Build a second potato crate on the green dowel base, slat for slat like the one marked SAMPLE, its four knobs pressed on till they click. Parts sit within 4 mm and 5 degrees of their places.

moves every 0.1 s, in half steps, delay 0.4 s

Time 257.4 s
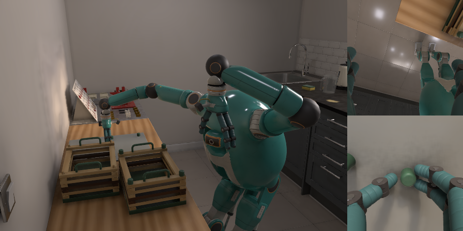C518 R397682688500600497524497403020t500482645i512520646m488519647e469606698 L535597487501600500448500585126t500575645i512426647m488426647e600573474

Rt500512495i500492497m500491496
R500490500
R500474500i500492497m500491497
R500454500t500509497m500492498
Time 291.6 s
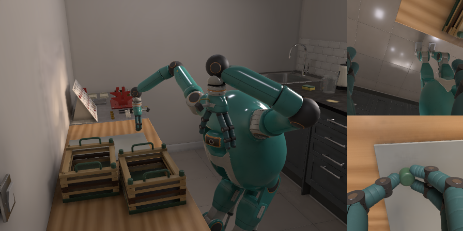C518 R440671721500600497525498403012t500485644i512514646m488514646e505576715 L535597487501600500448500585126t500575645i512426647m488426647e600573474

R494476496t500509496i500493497m500493497
R487452489t500508497
R481434482502500500500i500494498m500494498
R476424476
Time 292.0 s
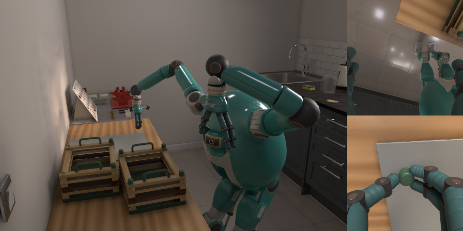C518 R440669721500600497525498403012t500485645i512514646m488514646e506575715 L535597487501600500448500585126t500575645i512426647m488426647e600573474

R472422474502500500500t500508497
R470422474502500498500
R470424474502500498500
R474432476502500500500t500507498
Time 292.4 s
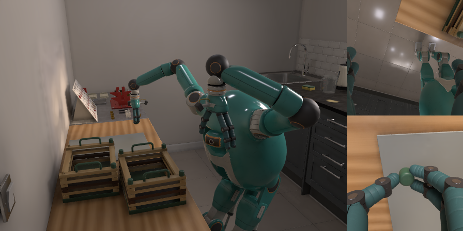C518 R437657718500600498525498403012t500485645i512514646m488514646e508573714 L535597487501600500448500585126t500575645i512426647m488426647e600573474

R485458485
Ri500494498
hold
Rt500506497i500495498m500495498
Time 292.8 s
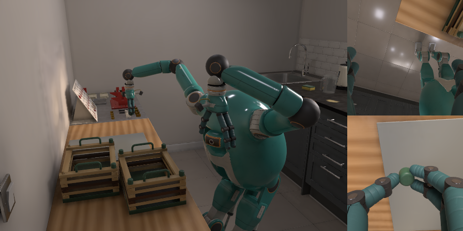C518 R430640712500600500525500403012t500485645i512514646m488514646e506572713 L535597487501600500448500585126t500575645i512426647m488426647e600573474

B500500501
Rt500505498i500496499m500496499 B500500507
Rt500506498i500495498m500495498 B500501517
Rt500508497i500494498m500494498 B501501530
B501501542
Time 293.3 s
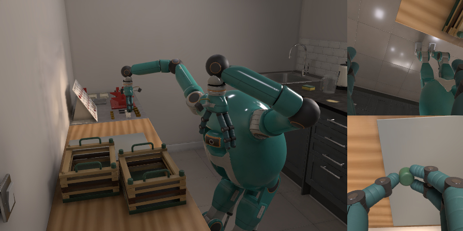C518 R429637711500600500525500403013t500484645i512514646m488514646e505573712 L535597487501600500448500585126t500575645i512426647m488426647e600573474

Rt500509497i500493498m500493498 B501501552
B502502561
B502502568
B502502573
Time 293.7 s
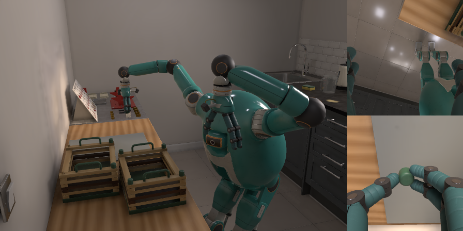C518 R424637703500600500530500405013t500484645i512514646m488514646e500573708 L541597485501600500444500583126t500575645i512426647m488426647e607573475

Rt500507498i500494498m500494498 B502503575
Rt500506498 B502503576
Ri500495498m500495498 B501502575
Rt500506498i500496498 B501502571
